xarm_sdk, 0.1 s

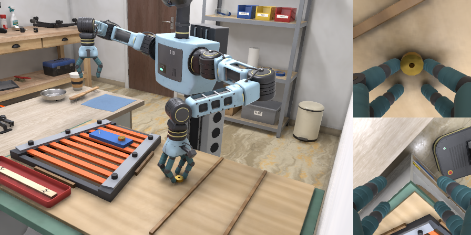R 400 -240 198, 0 0 -100, -94 34 0, 60, tips 19 -38 131, 19 38 131, -19 37 131, -19 -38 131. L 390 460 27, 0 0 -100, 100 -3 0, 25, tips 19 20 132, 19 -21 131, -19 -18 131, -19 20 131. Base. Camera 914 1172 587, -54 -75 -38, -82 57 4
right.set_servo_cartesian([400.3, -240.0, 197.6, -179.9, 0.1, -109.9])
right.set_gripper_position(455)
right.move_thumb(18.8, -38.2, 131.5)
right.move_index(18.6, 37.8, 130.9)
right.move_middle(-18.6, 37.4, 131.4)
right.move_ring(-18.6, -37.7, 131.3)
left.set_servo_cartesian([390.0, 459.9, 27.4, -179.8, -0.3, 88.2])
left.set_gripper_position(188)
left.move_thumb(18.6, 19.9, 131.6)
left.move_index(18.6, -21.0, 131.2)
left.move_middle(-18.6, -18.5, 130.9)
left.move_ring(-18.6, 19.8, 131.0)
base.move(0.0, 0.0, 0.0)

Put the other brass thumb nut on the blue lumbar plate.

right.set_servo_cartesian([400.1, -239.8, 197.8, -179.9, 0.1, -109.9])
right.move_thumb(18.8, -38.4, 131.5)
right.move_index(18.6, 37.6, 131.6)
right.move_middle(-18.6, 37.8, 131.4)
right.move_ring(-18.6, -38.0, 131.3)
left.set_servo_cartesian([390.1, 459.9, 38.6, -179.7, -0.2, 88.5])
left.set_gripper_position(74)
left.move_thumb(18.6, 15.5, 129.6)
left.move_index(18.6, -15.1, 129.2)
left.move_middle(-18.6, -13.1, 129.4)
left.move_ring(-18.6, 14.8, 129.5)
base.move(0.0, -0.1, 0.0)
